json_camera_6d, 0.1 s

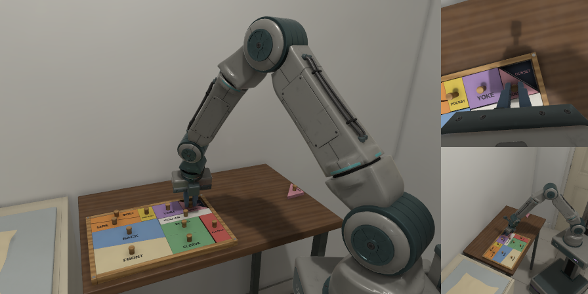R -93 170 987, -10 77 63, 97 -8 24, 14. Base. Camera 554, 2 -93 -36
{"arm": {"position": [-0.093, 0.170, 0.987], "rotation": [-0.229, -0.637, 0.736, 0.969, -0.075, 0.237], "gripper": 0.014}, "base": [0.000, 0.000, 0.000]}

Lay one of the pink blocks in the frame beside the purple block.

{"arm": {"position": [-0.093, 0.171, 0.987], "rotation": [-0.230, -0.636, 0.737, 0.969, -0.076, 0.237], "gripper": 0.025}, "base": [0.000, 0.000, 0.000]}
